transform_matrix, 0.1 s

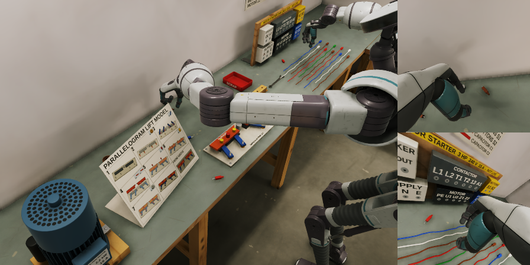R 663 -741 153, 0 0 -100, 77 -63 0, 38, tips 21 28 154, 34 87 154, 9 87 154. L 933 234 94, 0 -2 -100, -87 -49 1, 22, tips 21 -28 153, 22 -88 154, 9 -54 93. Base. Camera -24 1159 1085, 48 -57 -67, -77 -64 0
right matrix: 0.635 0.773 0.001 0.663 0.773 -0.635 -0.001 -0.741 0.000 0.001 -1.000 0.153; gripper: 0.038; thumb: 0.021 0.028 0.154; index: 0.034 0.087 0.154; middle: 0.009 0.087 0.154
left matrix: 0.494 -0.869 -0.004 0.933 -0.869 -0.494 -0.017 0.234 0.012 0.012 -1.000 0.094; gripper: 0.022; thumb: 0.021 -0.028 0.153; index: 0.022 -0.088 0.154; middle: 0.009 -0.054 0.093
base: 0.000 0.000 0.000

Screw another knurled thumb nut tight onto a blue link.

right matrix: 0.635 0.773 0.002 0.663 0.773 -0.635 0.000 -0.741 0.001 0.001 -1.000 0.153; thumb: 0.022 0.028 0.154; middle: 0.009 0.087 0.155
left matrix: 0.739 -0.674 -0.006 0.960 -0.674 -0.739 0.001 0.258 -0.005 0.004 -1.000 0.091; index: 0.022 -0.088 0.155; middle: 0.008 -0.054 0.093
